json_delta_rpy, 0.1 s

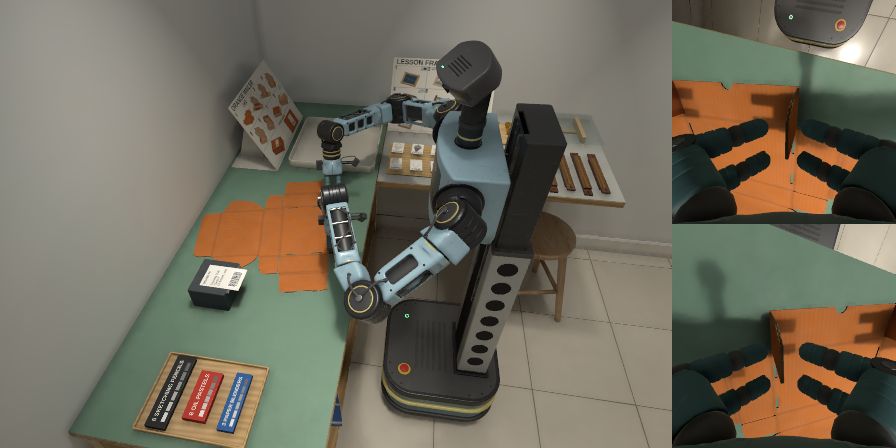R 437 -169 61, -5 24 -97, -19 95 24, 26, tips 19 -21 108, 19 21 108, -19 21 108, -19 -21 108. L 394 46 61, 5 -24 -97, -19 95 -24, 27, tips 19 22 108, 19 -21 108, -19 -21 107, -19 21 107. Base. Camera 212 992 1027, 14 -72 -68, -99 -16 -3

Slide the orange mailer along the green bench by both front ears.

{"right": {"position": {"x": 0.1, "y": 0.3, "z": -3.5}, "rotation": {"roll": -0.2, "pitch": -0.2, "yaw": 0.2}, "grip": 0.25}, "left": {"position": {"x": 0.1, "y": -0.5, "z": -3.4}, "grip": 0.25, "thumb": {"thumb_x": 0.0, "thumb_y": 1.1, "thumb_z": 1.3}, "index": {"index_x": 0.0, "index_y": -1.5, "index_z": 1.9}, "middle": {"middle_x": 0.0, "middle_y": -1.5, "middle_z": 2.3}, "ring": {"ring_x": 0.0, "ring_y": 1.6, "ring_z": 2.3}}}
